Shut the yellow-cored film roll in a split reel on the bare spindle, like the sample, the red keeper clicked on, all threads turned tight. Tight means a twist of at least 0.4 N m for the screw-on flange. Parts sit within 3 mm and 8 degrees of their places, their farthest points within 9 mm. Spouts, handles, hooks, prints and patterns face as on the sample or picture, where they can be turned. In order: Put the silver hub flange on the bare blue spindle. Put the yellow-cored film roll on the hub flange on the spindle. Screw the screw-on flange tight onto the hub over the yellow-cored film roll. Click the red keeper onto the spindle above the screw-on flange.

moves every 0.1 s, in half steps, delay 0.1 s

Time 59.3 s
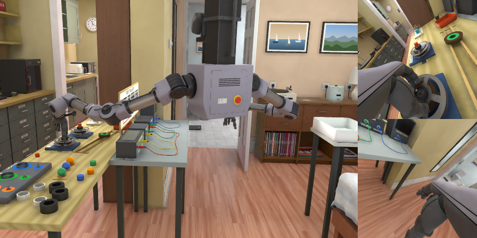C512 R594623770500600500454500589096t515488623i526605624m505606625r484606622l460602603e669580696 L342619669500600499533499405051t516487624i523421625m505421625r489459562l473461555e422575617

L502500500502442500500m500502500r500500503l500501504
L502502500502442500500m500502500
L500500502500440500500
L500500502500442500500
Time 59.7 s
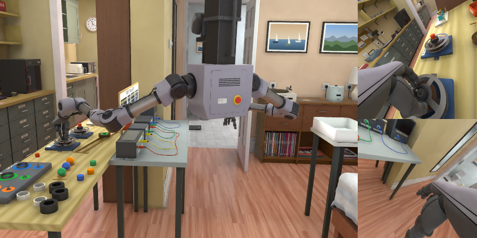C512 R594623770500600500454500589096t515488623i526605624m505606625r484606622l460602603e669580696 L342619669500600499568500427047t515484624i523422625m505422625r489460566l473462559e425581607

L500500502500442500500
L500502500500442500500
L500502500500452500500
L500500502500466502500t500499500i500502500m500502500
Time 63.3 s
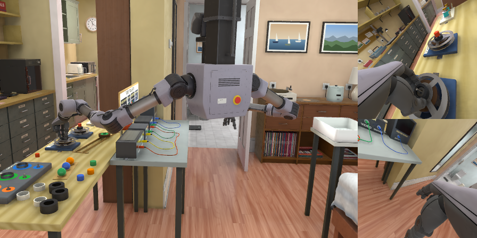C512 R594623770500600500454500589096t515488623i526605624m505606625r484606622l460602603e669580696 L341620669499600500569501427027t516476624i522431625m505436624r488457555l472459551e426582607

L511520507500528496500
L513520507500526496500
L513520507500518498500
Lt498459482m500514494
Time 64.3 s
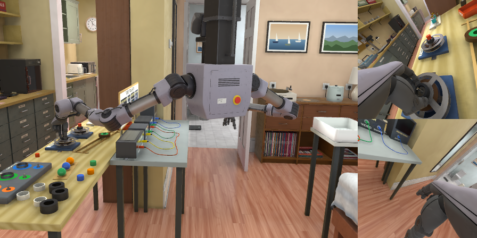C512 R593623770500600500454500589096t515488623i526605624m505606625r484606622l460602603e669580696 L340620668499600500556501417026t521476624i522431625m505438624r488457555l472459551e425580609

L513504507500482498500t500501500i500499500m500499500
L513502507502466498500
L511504507502454498500t501500500i500499500m500499500
L508504505500448498500
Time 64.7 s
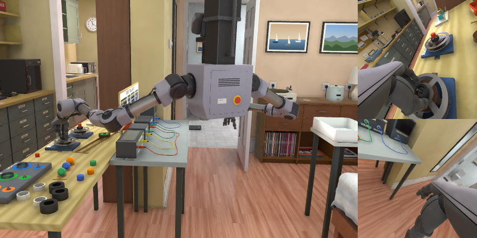C512 R594623770500600500454500589096t515488623i526605624m505606625r484606622l460602603e669580696 L341620669499600500567500426031t521479624i523430625m505435624r488457555l472459551e426581607

L506504504500448498500t495493499i500502500r500503510l501503508
L504504504500456500500t495485497i500506499m500506498r500502508l501503507
L504504502500468500500t497478495i499510498m500511497r500501504l500501503
L502502500500482500500t501477494i499510497m500513495r500499497l500500498
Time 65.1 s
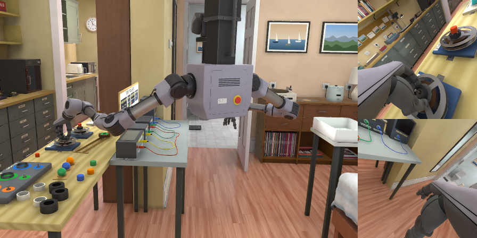C512 R594623770500600500454500589096t515488623i526605624m505606625r484606622l460602603e670580696 L342620669500600500589500454031t517478624i522431625m505432625r489460562l473462556e428586610

Lt503479495i499508498r500500497
Lt503483496i499507499m500510497r500500497l500500498
Lt503489498i500503499m500506498r500499497l500499498
Lt502490498l500499498
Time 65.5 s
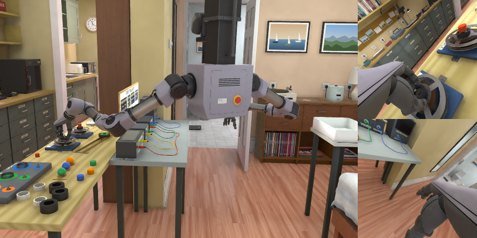C512 R594623770500600500454500589096t515488623i526605624m505606625r484606622l460602603e669580696 L342620669500600500592500461030t517477624i522431625m505433625r489459560l473462554e429587611

Lt502491498r500499498l500499498
Lt502490498m500508497r500499498l500499498
Lt501494499i500502500m500505499r500499499l500500499
Lt500499500i500501500m500501500r500500501l500500501
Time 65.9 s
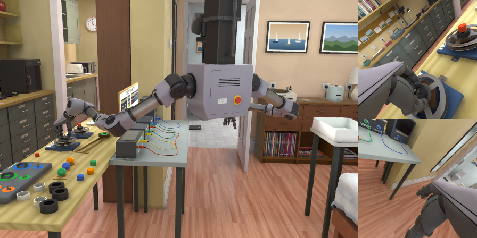C512 R594623770500600500454500589096t515488623i526605624m505606625r484606622l460602603e669580696 L342620669500600500592500461030t518477624i522431625m505432625r488458556l472461552e429587611

Lt499501500i500499500m500499500
Lm500499500r500501501
Lt500501500i500499500m500499500
Lt500502500i500499500m500499500
Lt500505500i500496500m500495500
Lt499509500i501493500m500489500r500501504l500501503
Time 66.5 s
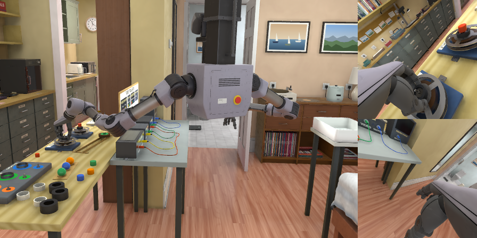C512 R594623770500600500454500589096t515488623i526605624m505606625r484606622l460602603e669580696 L342620669500600500592500461034t518479624i523429625m505430625r488458557l472461553e429587611

Lt498509500m500488500r500501505l500501504
Lt497508500m500490500r500501506l500501505
Lt497505499r500501505l500501504
Lt497503500
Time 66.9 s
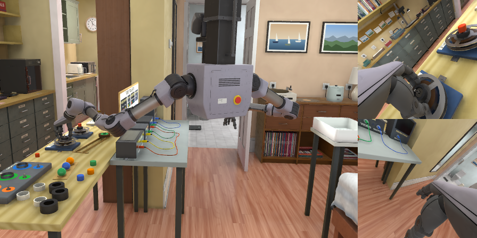C512 R594623770500600500454500589096t515488623i526605624m505606625r484606622l460602603e669580696 L342620669500600500592500461052t516487624i523422625m505419625r489460563l473462557e429587611

Lt498500500m500498500r500500503
Lt500498500m500499500
L500500500t501489500i500504500m500504500r500500499
Lt502478497i499509499m500509499r500500497l500500498
L498494498t503469493i499514497m500515497
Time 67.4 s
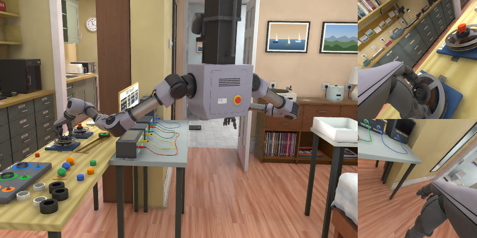C512 R594623770500600500454500589096t515488623i526605624m505606625r484606622l460602603e669580696 L342620669500600500592500461052t514487624i523422625m505418625r489460566l473463559e429587611

L498482496t500505500i500496500m500500501r500500501l500500501
L489476483500496500500t500507502i500498501m500498502
L473478458500490500500t500501501i500501501m500499501
L465496434500484500500t501485497i499509499m500508498r500500499l500500499
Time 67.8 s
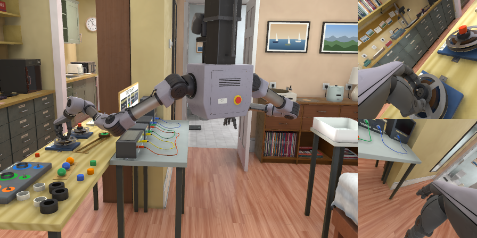C512 R594623770500600500454500589096t515488623i526605624m505606625r484606622l460602603e670580696 L342618668500600500592500462040t515479624i523425625m505424625r489460565l473463559e428586609

L460516421500482500500t502472492i499514497m500514496r500500497l500500497
L458526417500480500500t500503500i500499500m500501500r500500501l500500501
L456524415500476500500t499512503m500496502l500500501
L454520415498476500500l500500502
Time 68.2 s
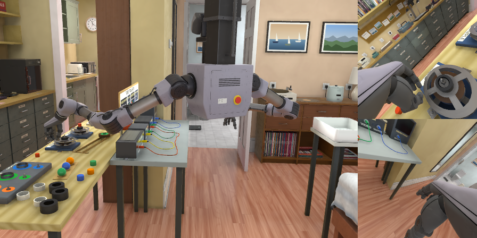C512 R594623770500600500454500589096t515488623i526605624m505606625r484606622l460602603e669580696 L334619653500600500597500474011t516462620i522436624m505434623r489460564l473463558e426581602

L456516417498476500500
L461512425500480500500
L467510436500484500500t500501500
L477512455498488502500
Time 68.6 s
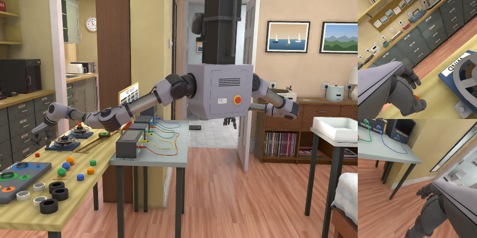C512 R594623770500600500454500589096t515488623i526605624m505606625r484606622l460602603e669580696 L324623635501600500600499490035t515478624i523428625m505428625r489460566l473463560e425578601

L486512477498492502500
L495512488
L498508494
L498506498
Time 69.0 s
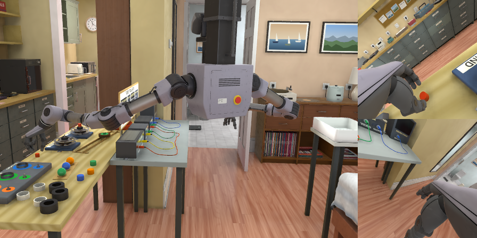C512 R594623770500600500454500589096t515488623i526605624m505606625r484606622l460602603e669580696 L321625629500600500600500496035t515478624i523428625m505428625r489460566l473463560e424577604

L498502500
hold
hold
hold
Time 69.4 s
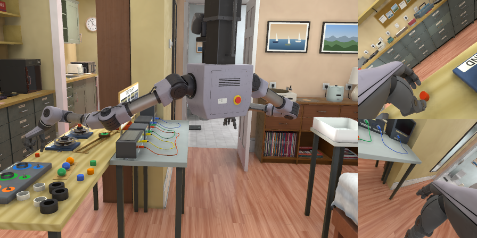C512 R594623770500600500454500589096t515488623i526605624m505606625r484606622l460602603e669580696 L321626628500600500600500496036t515478624i523428625m505428625r489460566l473463560e424577604

L502512500t500499500
L502524502t500495499i500502500m500502499r500500499l500500499
L502530502t500499500i500501500m500502500r500500499l500499500
L500528502t500496500i500504500m500505500r500499500l500499500
L500516500i500504500r500500501l500500501
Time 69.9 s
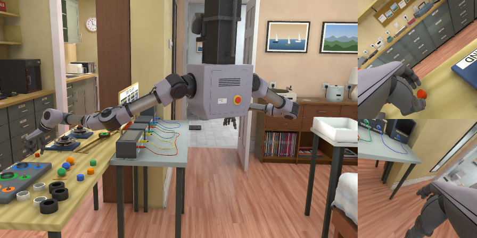C512 R594623770500600500454500589096t515488623i526605624m505606625r484606622l460602603e669580696 L321630628500600500600500496032t515476624i523429625m505429625r489460566l473462559e424579606

Lt500496500i500504500m500505500
L500500500t500496500i500504500m500505500
Lt500496500i500504500m500505500
Lt500496500i500504500m500505500
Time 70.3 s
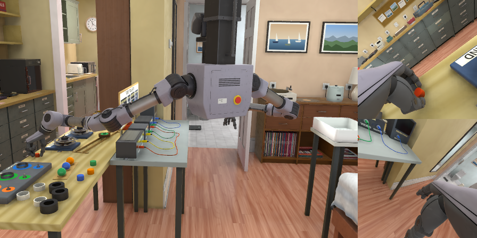C512 R594623770500600500454500589096t515488623i526605624m505606625r484606622l460602603e669580696 L321632628500600500600500496023t515472624i522433625m505435625r489460567l473462560e425579607

Lt500496500i500505500m500505500
Lt500496500i500505500m500505500
Lt500501500i500505500m500500499
L500498502t500496499i500501500m500502499r500500499l500500499
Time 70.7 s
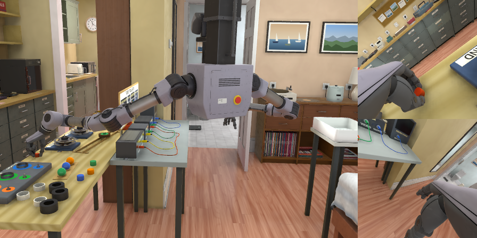C512 R594623770500600500454500589096t515488623i526605624m505606625r484606622l460602603e669580696 L321632628500600500600500496016t515470625i522438625m505439626r489460567l473462560e425579607

L502488506t501491497i500502499m500504498r500500498l500500498
L507476516t501486496i500503498m500505498r500500497l500500497
L518466535t501490497r500500497
L530464556500500502500t501491498i500505499r500500497l500500498
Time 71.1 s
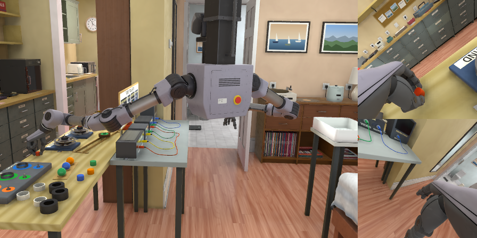C512 R594623770500600500454500589096t515488623i526605624m505606625r484606622l460602603e669580696 L322630630500600500600500496015t515469624i522438625m505439625r489460565l473462558e425579605

L537464574t501491498m500506498r500500497l500500498
L542464581t501489498i500506499r500500497l500500498
L542462585502500500500t501488497i500506498m500507498r500500497l500500498
L544460585t501487496r500499497l500500498
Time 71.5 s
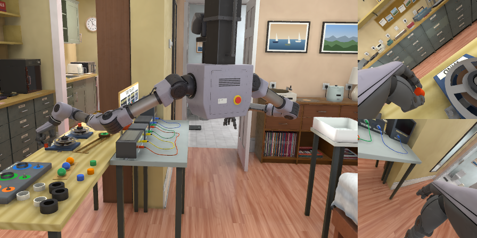C512 R594623770500600500454500589096t515488623i526605624m505606625r484606622l460602603e669580696 L329622644499600500600501497014t515469624i522439626m505440625r489460561l473462556e426582604

L542458581500500502500m500507497r500499497l500499498
L539458577l500499498
L533464566
L526472550r500499499l500499498
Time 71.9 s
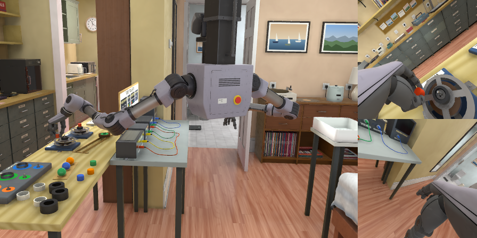C512 R594623770500600500454500589096t515488623i526605624m505606625r484606622l460602603e669580696 L338613661497600500600503497014t515468624i522439625m505440626r488459557l473462553e428586613

L518486533
L511496519502500500500
L507504510
L502506506500500500500
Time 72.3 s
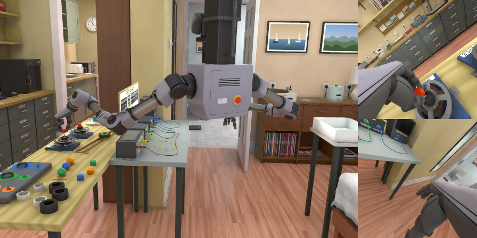C512 R594623770500600500454500589096t515488623i526605624m505606625r484606622l460602603e669580696 L342609669497600500600503497014t515468624i522439625m505440625r488458557l472461551e429588620

L500506502
hold
hold
hold
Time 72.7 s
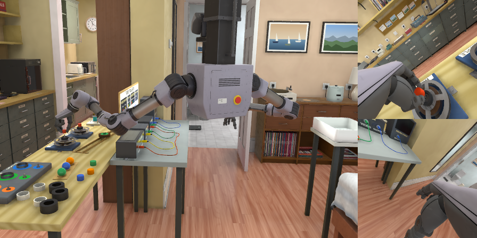C512 R594623770500600500454500589096t515488623i526605624m505606625r484606622l460602603e669580696 L342610670498600500600502497014t515468624i522439625m505440625r488458556l472461551e430588620

hold
hold
L502504500
L502508498
L502510498
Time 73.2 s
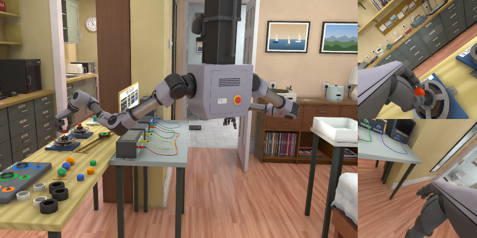C512 R594623770500600500454500589096t515488623i526605624m505606625r484606622l460602603e669580696 L342611670497600500600503497014t515468624i522439625m505440625r488458556l472461551e430588620

L500512500
L500512502
L500512500
L500510500
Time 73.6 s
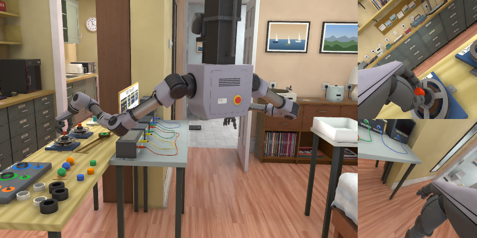C512 R594623770500600500454500589096t515488623i526605624m505606625r484606622l460602603e669580696 L342613670497600500600503497014t515468624i522439625m505440625r488458556l472461551e430589620

L500510500
hold
hold
hold
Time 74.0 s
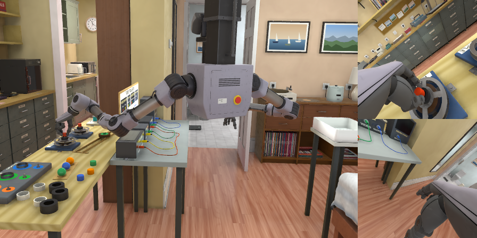C512 R594623770500600500454500589096t515488623i526605624m505606625r484606622l460602603e669580696 L342615670498600500600503497014t515468624i522439625m505440625r488458556l472461551e431590620

L500502500t502477492i499511496m500512495
L502506500t504465483i499518493m500518491l500500501
L504510498t505460479i498520491m500520489r500499500l500499500
L504512498t505460479i498521491m500521488
L504516498m500522488
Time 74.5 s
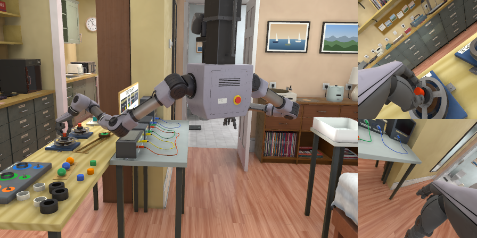C512 R594623770500600500454500589096t515488623i526605624m505606625r484606622l460602603e669580696 L343615670497600501600503497012t515467624i522440625m505440625r488458556l472460552e431590619

L506520498r500500499
L508524497m500521489
L510528495
L510530495
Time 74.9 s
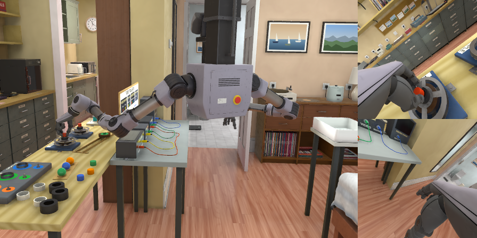C512 R594623770500600500454500589096t515488623i526605624m505606625r484606622l460602603e669580696 L342616670496600501600504497011t514467624i522440625m505440625r488457556l472460551e431590618

hold
hold
L510530495
L512534495
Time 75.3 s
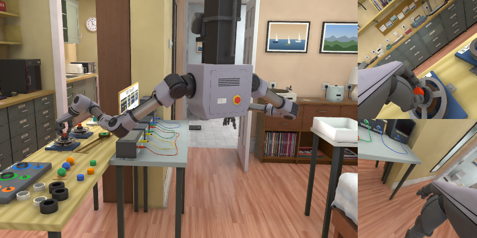C512 R594623770500600500454500589096t515488623i526605624m505606625r484606622l460602603e669580696 L342616670496600501600504497011t514466624i522440625m505440625r488457555l472460551e431591618

L514538495
L514542495
L516544495
L518548493
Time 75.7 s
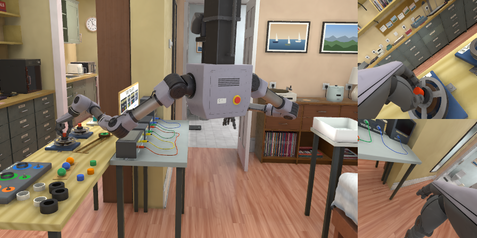C512 R593623771500600500454500589096t515488623i526605624m505606625r484606622l460602603e669580696 L342616670495600501600505497011t514466624i522440625m505440625r488457555l472460551e432591617

L518548493
hold
hold
L514540493
L512532495
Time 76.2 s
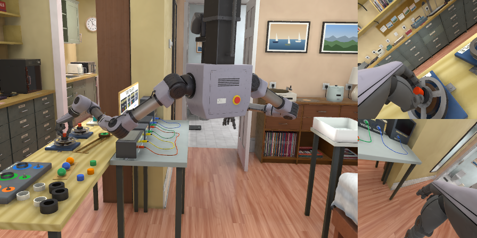C512 R593623771500600500454500589096t515488623i526605624m505606625r484606622l460602603e669580696 L342616670495600501600505497011t514466624i522440625m505440625r488457555l472460551e432591617

L510526495
L508520495
L506514496
L504508498
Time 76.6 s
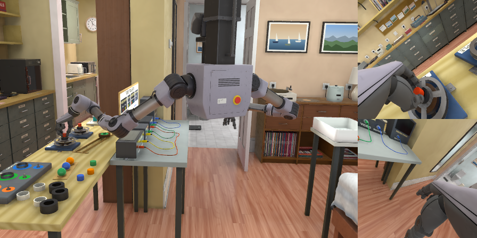C512 R594623771500600500454500589096t515488623i526605624m505606625r484606622l460602603e669580696 L342616670496600501600504497011t514466624i522440625m505440625r488457555l472460551e431591618

L502502498
L500498498
L500496498
hold
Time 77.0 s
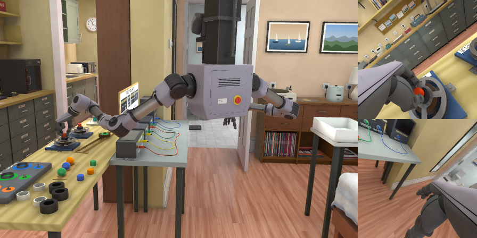C512 R594623770500600500454500589096t515488623i526605624m505606625r484606622l460602603e669580696 L342616670497600501600503497011t514466624i522440625m505439625r488457555l472460551e431590619

hold
L500502500t503479492i499511496m500512495
L500504500t500499500i500501500m500501500
Lt500501500i500499500m500499500
Li500499500
L502502500i500499500m500499500
L500498500t500500499i500499500m500499500
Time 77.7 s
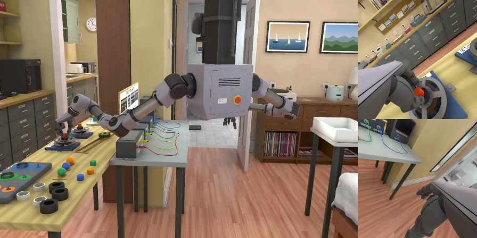C512 R594623770500600500454500589096t515488623i526605624m505606625r484606622l460602603e669580696 L342616670497600500600503497016t514469624i522439625m505438625r488457555l472460551e431590620

L500488500t500504500i500495500m500495500r500500501
L500476500t501509500i501490500m500491500r500502505l500502504
L502456500t501511500i501487500m500489499r500503506l501502505
L506442498t501511500i501488500m500489500r500502507l501502506
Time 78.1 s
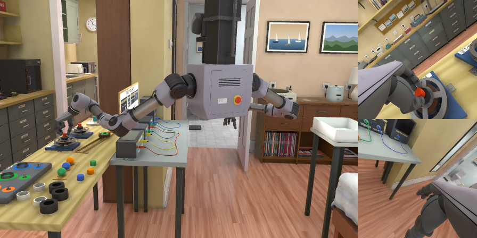C512 R594623770500600500454500589096t515488623i526605624m505606625r484606622l460602603e669580696 L343614670498600500600502497024t514473624i522434625m505433626r488458557l472460552e430589620

L521436489t501510500i501490500m500490500r500501506l500501504
L539438481t500510500i501490500m500490500r500500504l500500503
L547448479t500508500l500500502
L545458481i500496500r500500501
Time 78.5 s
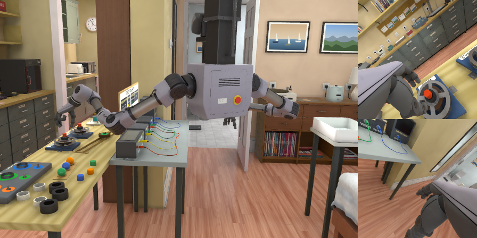C512 R594623770500600500454500589096t515488623i526605624m505606625r484606622l460602603e669580696 L347601668497600501600503497051t515486624i524419625m505420625r489460565l473462558e428586614

L535470486
L523480490
L512490495
hold
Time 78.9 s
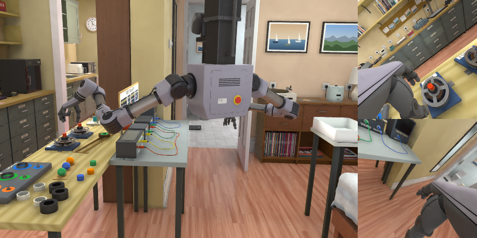C512 R594623770500600500454500589096t515488623i526605624m505606625r484606622l460602603e669580696 L354594665497600500600503497059t515490624i524415625m505416625r489460566l473462559e426581604

hold
hold
hold
hold
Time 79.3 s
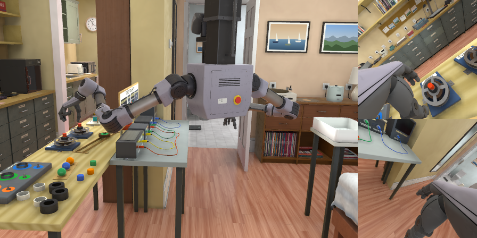C512 R594623770500600500454500589096t515488623i526605624m505606625r484606622l460602603e669580696 L355593664497600500600503497060t515490624i524415625m505416625r489460566l473462559e426580603

hold
hold
hold
hold
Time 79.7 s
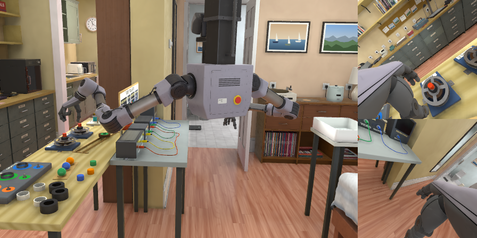C512 R594623770500600500454500589096t515488623i526605624m505606625r484606622l460602603e669580696 L355593664497600500600503497060t515490624i524415625m505416625r489460566l473462559e426580603

done
